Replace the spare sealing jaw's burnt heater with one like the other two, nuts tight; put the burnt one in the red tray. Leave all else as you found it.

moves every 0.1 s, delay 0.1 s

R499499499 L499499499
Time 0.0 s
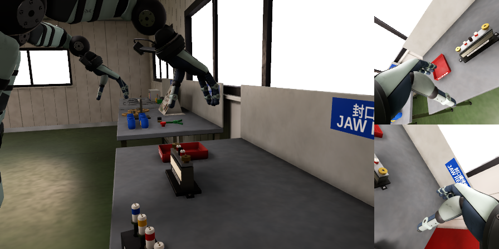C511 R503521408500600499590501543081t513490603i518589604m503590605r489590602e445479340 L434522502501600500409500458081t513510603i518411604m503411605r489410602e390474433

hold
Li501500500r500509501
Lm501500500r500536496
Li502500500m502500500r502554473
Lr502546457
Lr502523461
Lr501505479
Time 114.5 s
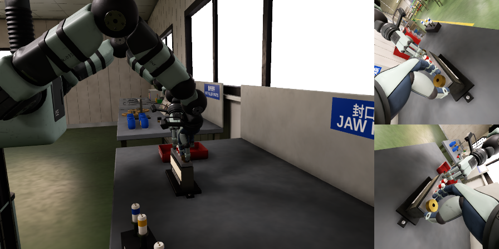C511 R498567459501600500473500596039t513514604i520565605m505565605r491534555e466474395 L490567499499600500473500596038t513487604i519435605m506436605r492466555e435475540

R499501499499449500500m500501500r500500501 L500500499501450499500
R498500499499450500500 L499500500501450499500
R497499499499449500500 L499499501501449499500
R498499499499450500500 L499498501501450499500e509488469
R499499499499451500500 L500498500501450499500
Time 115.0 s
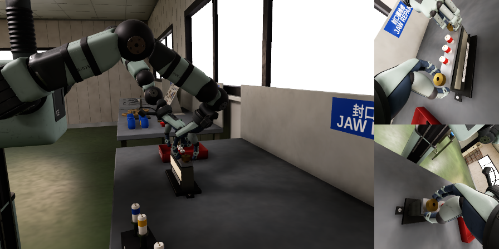C511 R498568459500600500406500533039t513513604i520565605m505565605r491534556e470485414 L490567499499600500406499534039t513487604i519435605m505435606r492466555e430467538

R499500499499452500500 L501499499501451499500
R499500499500451500500 L501499499502451499500
R499499499500451499500 L500499499501450499500
R498499500499458499500 L499499499501456499500
R498499501499467500500 L499499500501465499500
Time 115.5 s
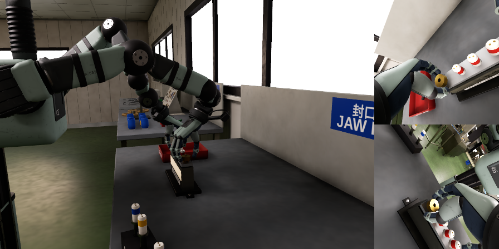C511 R499568459500600501416501445039t513513604i520565605m505565605r491534556e468493433 L491568499499600500415499447039t513487604i519435605m505435606r492466555e437464511

R498499500499480500500 L499499501500479499500
L499500500500491500500
hold
hold
Rm500499500 Lt500499500m500501499
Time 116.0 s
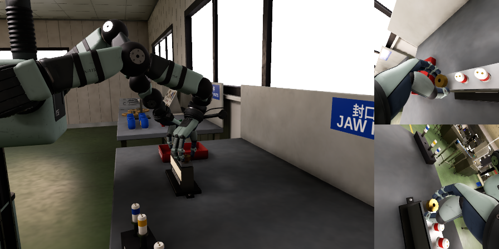C511 R499567459500600500432500426039t513513604i520565605m505565605r491534556e464493439 L491568499499600500432500426039t513487604i519435605m505435606r492466555e439467503

Rt500504500i500496500m500496500 Lt500496500i500503500m500505499
Rt500507500i500495500m500495500 Lt500495500i500507500m500505500
Rt500504500i500495500m500495500 Lt500495500i500504500m500505500
Rt500504500i500495500m500495500 Lt500496500i500504500m500504500
Rt500503500i500495500m500495500 Lt500496500i500504500m500505500
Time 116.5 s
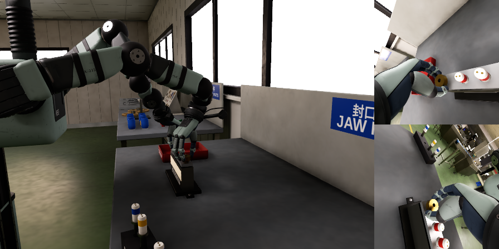C511 R498567459500600500432500427029t513518604i520560605m505560605r491534556e464493439 L491568499499600500432500426030t513482605i519440605m505440605r492466555e439467503

Rm500500499 Lt500501500
Rt500503500i501500500m500501499 L499499500t500498500i500499500m500500499
R499500500i500498500m500497499 Lt500493499i500501500m500501499r500500499
Rt501508498i499495498m500493498r500500498 Lt501485497i500505499m500505498r500500497
Ri499494498 Lt501482495i499508498m500507498
Rt501509497i499494498m500493498r500500497 Lt501483495
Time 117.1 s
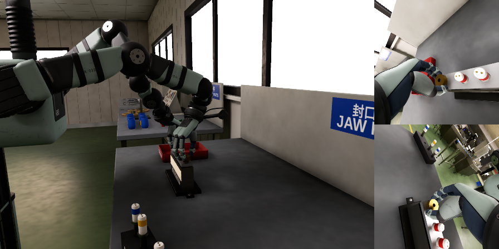C511 R498567459500600500432500427025t513521604i520558605m505559605r491534556e464493439 L491568499499600500432499427023t513480605i520443605m505444604r492466554e439467503

Rt501510498 Lt501483495i499508498m500507498r500500498
R499499500501508500500r500500498 L500499501500508499500r500500498
R499500500501519500500r500500498 L500499501500520499500t502483495r500500498e496496518
R498500499501532500500r500500498 L500499501499533500500r500500498
R498500499501544500500i499494499m499493498r500500498 L500500501499545501500
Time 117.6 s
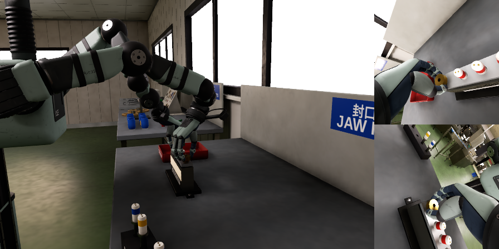C511 R498568459500600500419500441023t512522604i520557605m506558605r491534552e466493436 L491568499500600500419500441021t513479604i520444605m505446604r492466550e438466506

R499500500500550501500t502512497m499493498r500500498 L499500500499550501500r500499498
R499500500500550501500t502513497i499493499r500501498 L498500499499550500500
R499500500501549500500t502515496i499492498m500492498r500501498 L498501499499550500500
R498500499501550500500t502514496r500501498 L498500499499551500500t500484495r500499498
R498500499501552501500 L498500499499553501500
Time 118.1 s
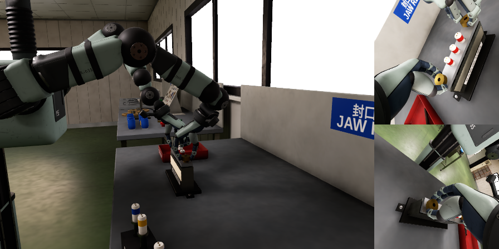C511 R498568459500600500404500529022t512522604i520557605m505557605r491535549e471488419 L491567499500600500404500528021t514478604i520443605m505445604r492465548e431465533

R498500499501552501500r500501499e497480460 L498501498499554501500
R499500499501552500500 L497500498499554500500
R499500499501552500500 L497500499499553500500
R498499499501553500500 L497500499500553501500
R498499499500552500500 L498500499500553501500
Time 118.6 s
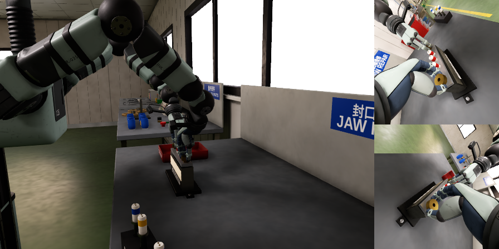C511 R498568458500600501472499596022t512522604i520557605m505557605r491536547e467476398 L491567499501600499471501596021t512478604i520443605m505445605r492464547e433473542

R498500500500553501500 L497499499500553500500
R498500500501553501500 L497499499500553500500
R498499499501552500500e493489510 L497499499500552501500
R498500499500551500500 L497499500500551501500
R498500500500550501500e495491538 L497499500500549500500
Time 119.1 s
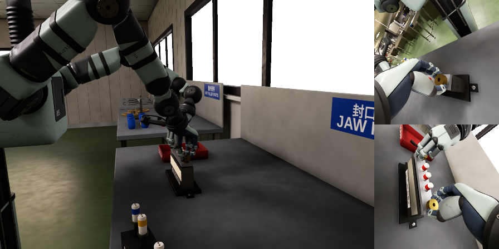C511 R497568458500600501564499577022t512523604i521557605m505558606r491536547e461467394 L491567499500600500565500576021t512478604i520443605m505445605r492464547e445485528

R498500500500548501500 L497499500500548500500
R498500500499549501500t503513496i498490497r500501499 L497499500500548500500
R499501500499551501500 L497499500500550500500
R499501500500549500500e495513550 L497499501500548500500e504507465
R498500499500540500500 L498499501500539500500t503484496m500508497
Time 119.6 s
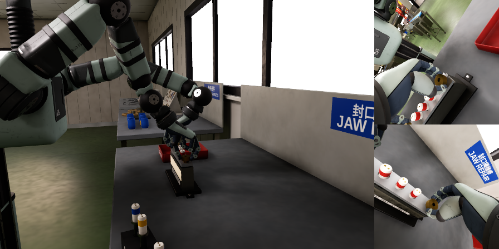C511 R498568458500600501600500495022t514522604i520557605m505557605r491537547e457464419 L491567499500600500600500493021t512478604i520444605m505445605r492464547e451494510

R498500499500528500500e501514522 L498499500500526500500
R498501499499515500500 L498499500500513499500
hold
Lt502485496i499507498m500506498
Rt499514497m500494498 Lt502486496
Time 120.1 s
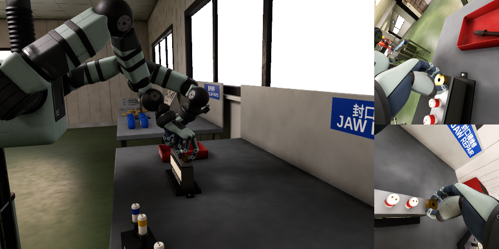C511 R498568458501600501592499461022t515522604i520557605m505556605r491537546e457468430 L490567499500600500592500460021t513478604i520444605m505445605r492464547e451493500

R499500500500499501500t500509498i499494499m500496499 Lt501491498i500504499m500504499
R499500500500498501500t500502500i500499500m500499500 L498499501500497500500t500498500i500501500m500501500
R498500499500497500500t501500500i500501500m500501500 L499499501500495500500t500501500i500499500m500499500
R498500500500494500500t500499500 L499500501500493500500
R499500500500488500500i500501500m500501500 L498500500500488500500t500501500i500499500
R499500500500477500500t500499500m500501500 L498499500500477500500i500499500m500499500
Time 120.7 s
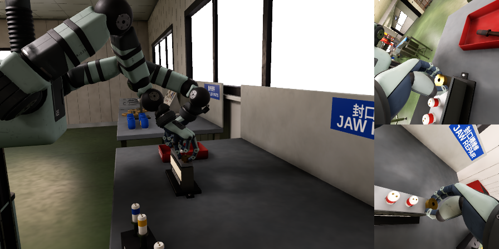C511 R498568458500600501595500468025t515521604i521559605m505558605r491537546e457468429 L490567499500600500594500467025t512481605i520442605m505444605r492464547e451494501

R498500501500466500500t500496500i500503500m500504500 L499499500500466500500t501503500i500496500m500496500
R498499501500458499500t499493500i499506500m500508500r500499503 L499499500501458500500t501507500i500493500m500491500r500501503
R498499500500454499500t498494500m500508499r500499504 L498499500501454500500r500502505
R499498499500453499500m500504500r500499504e508500450 L498499500501453499500t500504500r500502506
R499498499500452499500i500501500r500499505 L498499499500453499500t500501500r500501505
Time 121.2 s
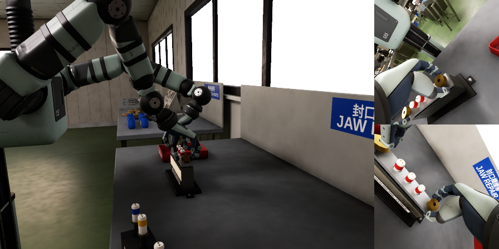C511 R497568458500600500593500537038t514515604i520565605m505566605r491536549e459464410 L491567499500600500593500537039t513487605i520436605m505436605r492466550e450492515

R499499499500450499500t499499500r500499504 L499499500500452500500r500500504
R500500500500450499500r500499504 L499500501500451500500
R501499500500449499500 L499500501501450500500
R500499500500449499500 L498500501501451500500r500500501
R499500500500449499500 L498499500500450499500
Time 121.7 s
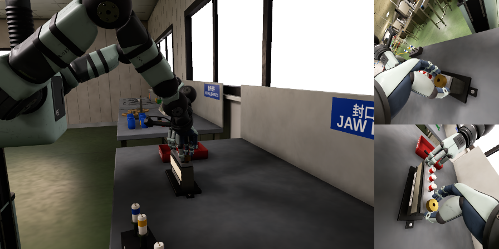C511 R498568458500600501526499597039t513514604i520565605m505566605r491534555e463470392 L491567499499600500525500597040t513487605i520435605m505435605r492466555e442481532

R499500500499449499500 L499499500500450499500e477484523
R500500499499449499500 L502499500501450499500
R500500499500450500500 L501501500501450500500m499498501
R499500499500449500500 L500500499501450499500
R498500499499449499500 L499499500502450499500e496488492
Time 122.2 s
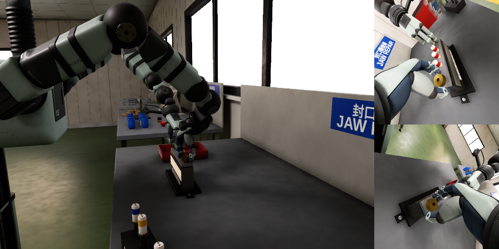C511 R498568458500600501436499577039t513514604i520565605m505565605r491534555e469478402 L491568499499600499436500577040t513487605i520435605m505435605r492466555e431472542

R497499500499450499500 L499499501501450499500
R498499500499450499500 L499499501501450499500
R499499499499451499500 L500499500501450499500
R499500498499452500500 L501498499501451499500
R499500499499452500500 L501498498501450499500
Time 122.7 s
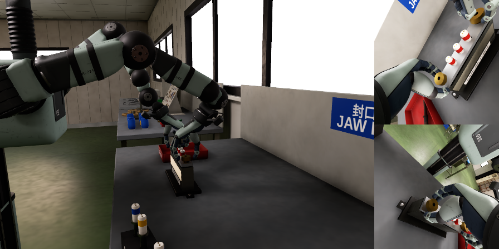C511 R498568459500600501400500493039t513514604i520565605m505565605r491534555e470489422 L490568499499600500400499495040t513487605i520435605m505434606r492466555e433465529

R499499500499452499500 L500498499501450499500
R498499500500459499500 L499499499501458499500
R498499500500469500500 L499500500500468499500
R498499500499483500500 L499500500500482499500
hold
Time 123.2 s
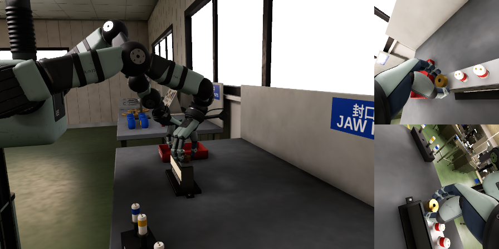C511 R498568459500600501431500428039t513514604i520565605m505565605r491534555e465493438 L491568499500600500430500429040t513487605i520435605m505434606r492466555e439467505

L499499500500499500500
hold
Rt500501500i500498500m500498500 Lt500498500i500501500m500502500
Rt500505500i500495500m500495500 Lt500494500i500505500m500505500
Ri500495500m500495500 Lm500506500
Ri500494500m500495500 Lt500495500i500505500m500506500
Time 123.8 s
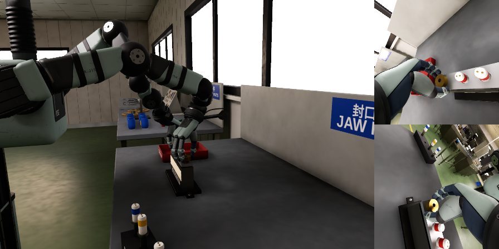C511 R498568459500600500432500427034t513516604i520563605m505562605r491534555e464493439 L491568499500600500432500427034t513484605i520437605m505437606r492466555e439468504

Rt500504500i500494500m500495500 Lt500495500i500505500m500506500
Rt500504500m500495500 Lt500499500i500501500m500501500
Lt500494499i500501500m500502499r500500499
Ri500498499m500498499 Lt500488497i499504499m500504498r500500498
Rt500509498i499494499m500495498r500500499 Lm500504498
Rt501516495i499491497m500492496r500500498 Lt500491498i500503499m500502499r500500497
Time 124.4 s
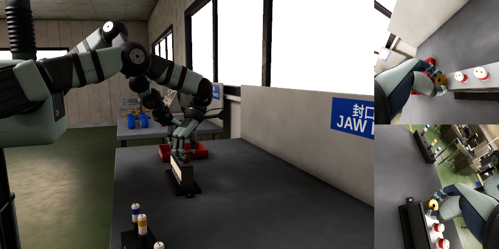C511 R498568459500600500432500427024t513521605i520556605m505557605r491534555e464493439 L491568499500600500432500427024t513480604i519443605m505444605r492466554e439468504

Rt501516495m500492497 L500499501500501500500t501490497i500503499m500502499
R499499500500510500500t501513497i499492498r500500498 L500499501500510500500t501488497i500504499m500503499r500500498
R498499500501522499500r500500498 L500499501500522500500t501486496i499505499m500504498r500500498
R498499500501535499500r500500498 L500500501500536500500t501484495m500505498r500500498
R498499500501545500500r500500498 L499500501500547501500t501482495i499506499m500506498r500500498e488493549
R499500500501549501500t501512497i499494498m500493498r500500498 L499500501500551501500r500500498
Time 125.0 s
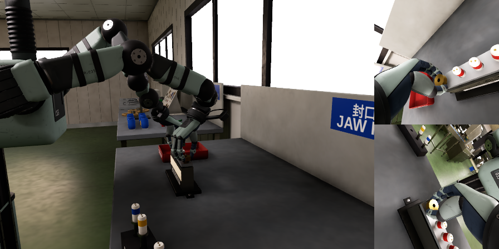C511 R498568458501600501413501451022t512522604i520555605m505557605r491534552e467493433 L491568498500600500413500451023t513479604i519443605m505444604r492466551e437465511

R499500500500547501500t502510498i499495499m500494499r500500498 L499500501499550500500t500481495i499509498m500508498r500499498e485501550
R499499500500547501500r500501498 L499500500499550500500e486504541
R499500500501548500500m499493498r500501498 L499500500499551501500
R499500500501549500500t501507498i499496499m499495498r500501498 L499500500499553501500
R499499500501550500500t501506499 L499500500498554501500r500499499
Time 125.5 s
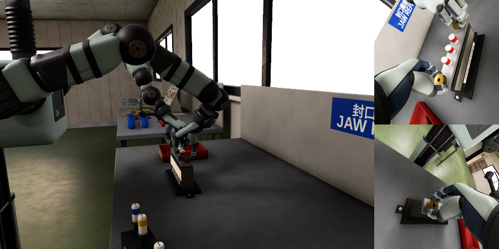C511 R498568458500600500408500539022t513522604i520555606m506557606r491535549e471485415 L491567499499600501409499541022t514478604i519443605m505444604r492465548e430466535

R499500500501551500500 L499500499498554501500
R499500499501551500500t501508498 L498500499499553500500
R500499499501544500500e492486472 L498500499499546500500t498482494
R500499499501534500500t502507498 L498499499499536500500
R500499499501521500500t502509498i499495499m500494498 L498499499500522500500
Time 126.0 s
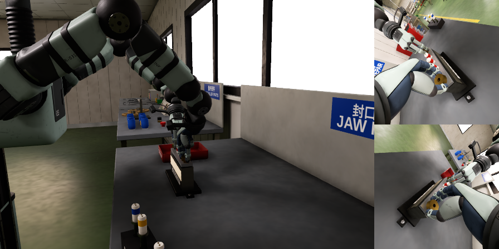C511 R497568459500600500474500597022t512522604i520555605m505557605r491535547e466474397 L491567499500600500482500598022t515478604i519443605m505444605r492464547e436475538

R500499499500509500500t502511497i499494498m500492497r500501500 L498499499500509501500t497483495
Rt503514496i499492497m500490496
R501499499500500499500t503514496 L498499499500500500500
Ri498493498 Lt496485495i500508497
Rt503517495i498492498m499489496 Li500507498m501507498
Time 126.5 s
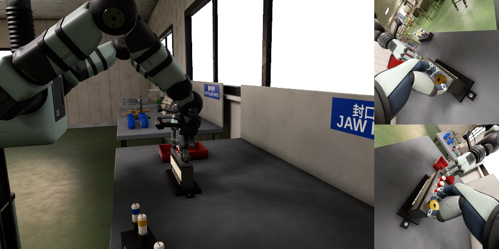C511 R497568459500600500494500600021t512522604i521554605m506557605r491536547e465472394 L491567499500600500502500600022t515478604i519443605m504444605r492464547e438477536

R500499499500504499500t505529488i497485495m499482493 L499500499500504500500t498473490i499513496m500512495
R500500498500510499500t507541477i496478490m498476488 L500500498500511500500t501461479i497520493m500519491
R501500498500514500500 L500499498500515500500t502457475i497522491m499521489
R501500498500516500500t508539478i495480491 L500499497500516500500t501457475i497523491m499522489
R500499499500517500500t508535482i491487495m495478490 L499499498500518500500t499458476m498521490
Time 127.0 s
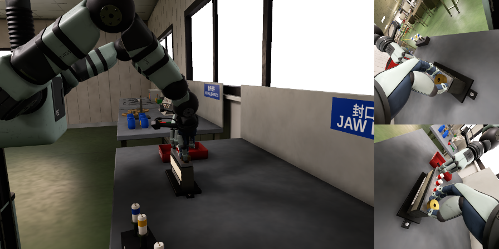C511 R497568458500600500507500600017t511524604i526549604m509558605r491536547e464471393 L491567499500600500515500599020t517477604i519444605m507445604r492464547e440479534

R500499499500517500500t509528488i492491497m495481493r500500499 L498499499500519500500t496460478i498521492m497519491
R501499499500514500500t511521493i493495499m497485495 L499499499500514500500t494464482i500518493m500515493
Rt514515496i496495498m503488496 Lt492469486i501516494m503512494
R502500499500502499500t512510498i497497499m501489497 L500499498500502500500t489473489i498513496m503510496
Rt510507499i497497499m500491497 Lt486477491i499511497m501508497
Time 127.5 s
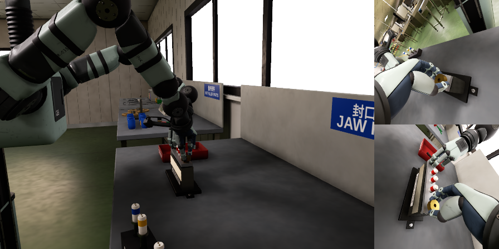C511 R497568458500600501531500595019t507524604i522552605m505559606r491536546e462469393 L491567499500600500539500592019t521477604i520444605m504447604r492464547e443483531

R502500498t508506499i498498499m500492497 L498499499t486479492i499510497m501507497
Rt501506499i498497499m500489496r500500501 Lt493483494i499508498m500505498
R502500497500505500500t499511497i498494498m500486495 L497499499500506500500t497486496i499507498m500504498
R502500497500514500500t500519493i497490497m500483493 L497499499500514500500t499485496i499508498
R502500497500520499500t500522492i497489496m500481492 L497499499500520500500t500481494i498511497m501507497
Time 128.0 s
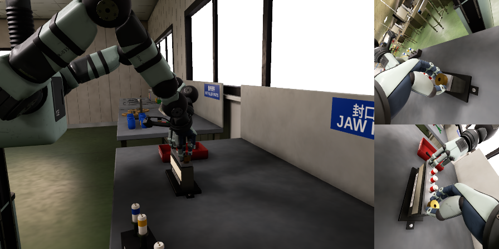C511 R496568459500600501534499594018t516525604i521552605m504559606r491536547e462469393 L491567499500600500542500591020t510478604i521443605m504447605r492464547e444483530

R503499497499521499500i497489496 L497499500500521501500t501475491i498514496m501509496
R503499497499516499500i497490497m500480492 L497499500500516501500t500471489i498516495m500510496
Rt504520493i498492498m501483494 Lt499470488
Rt505517494i498495498m501484494 L495499502t504475490i498517494
Rt505513496i498497499m500486495r500500499 Lt506480492i498513495m500505497
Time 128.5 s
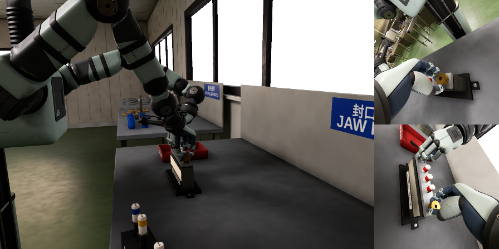C511 R496568459500600501558499581016t511525604i520549605m504559606r491536547e461466396 L492567498500600499565500576015t507474603i520443605m505450604r492464547e447487525

Rt504508498i498499499m499488496 L495499502501501501500t506484495i498511497m501503499
R504500496499507500500t504505499i498500500m499490497 L495499502501507501500t507488497i499509498m501501500
R504500496500515500500t503503499r500500501 L495499502500515500500t507489497m501501499
R504500496499520499500t502504499 L495499502500519501500t506489497i500509498m500501499
R505500495499522499500t501507499i499500500m500488496 L495499503501520501500t505490498i499508498m500499500
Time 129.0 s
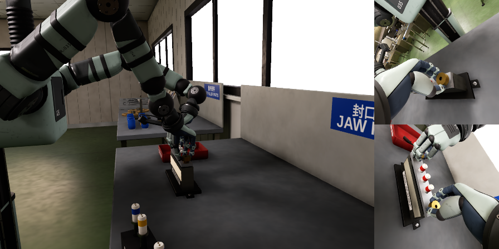C511 R496568459499600502569499573017t515525604i520549605m505560607r491536547e460466397 L492567498501600499575500566017t509476604i520442606m505450604r492464547e448489524

R505500494499517499500t500509497i499499499m499483493 L495499503501516501500i499510497
R502500495499508500500t497510497i498494498 Lt503486496i498512496m501500499
Rt497509497m499488495r500500499 Lt503484495i498514496m501501499
Rt496509497m499487495 Lt502482494i498515496m501502499
Rt497511496m499486494 L495499504t503478493i498517495m501504499
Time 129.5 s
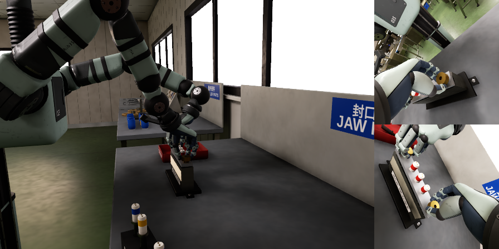C511 R497568460500600502581499559017t516525604i520552605m506558606r491536547e459464403 L492567498501600499586500552017t512476604i520442606m504450604r492464547e449491520

R501500494t499506499i500497499m500493498 Lt503477491m501505498
R501500494498499499500t501500500i501500500m499500500r500500501 Lt503478492
R501500494498496499500t500499500i500501500m500501500 Lt503480494i499514496m500503499
R501500495499493499500 Lt503483494i499513496m500501499
R501500497499485500500t498498500i498500499m500500499 Lt503485496i499512497
R501501498499473500500i498499499m500500499e509512478 Lt503488497i498510498m501498501
